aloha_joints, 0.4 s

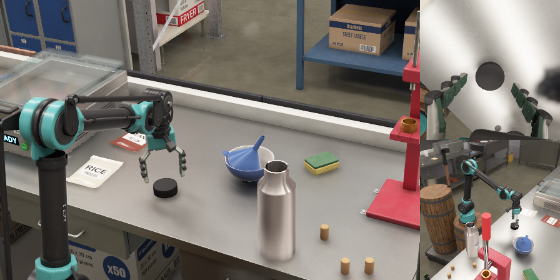R joints 9 12 114 0 90 -41, 755 -125 59, 0 0 -100, 53 -85 0, 100. Camera -926 -851 1204, 82 28 -49, 29 -95 -6
[0.154, 0.202, 1.991, 0.000, 1.569, -0.710, 0.86]

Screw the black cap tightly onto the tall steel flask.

[0.153, 0.241, 2.087, 0.000, 1.569, -0.709, 0.78]
